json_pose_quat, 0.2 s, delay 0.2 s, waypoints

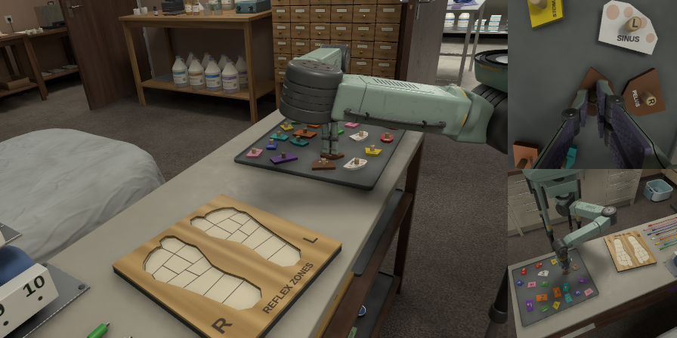R 594 -175 34, 0 0 -100, 0 100 0, 10. Base. Camera 313 778 503, 43 -77 -47, -89 -46 -7
{"arm": {"position": [0.594, -0.175, 0.034], "rotation": [0.000, 0.000, -1.000, 0.001], "gripper": 0.010}, "base": [0.000, 0.000, 0.000]}

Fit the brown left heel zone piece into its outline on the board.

{"arm": {"position": [0.594, -0.174, 0.044], "rotation": [0.000, 0.000, -1.000, 0.000], "gripper": 0.000}, "base": [0.001, 0.000, 0.000]}
